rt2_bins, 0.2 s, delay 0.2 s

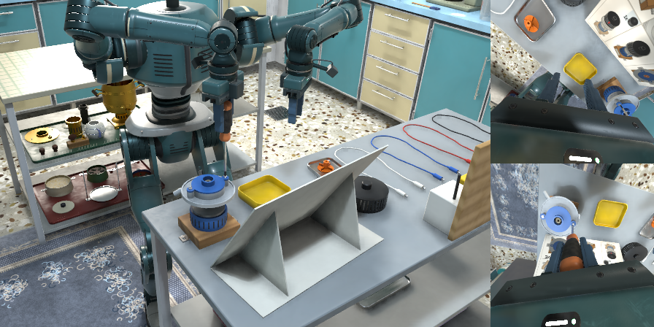R 457 -10 299, 1 0 -100, -60 80 -1, 29. L 391 224 254, 0 0 -100, 70 -71 0, 46. Base. Camera 1437 -393 822, -78 35 -51, 40 92 2

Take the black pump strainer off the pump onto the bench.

0 129 128 128 128 128 215 255 128 128 128 128 128 128 148 128 128 128
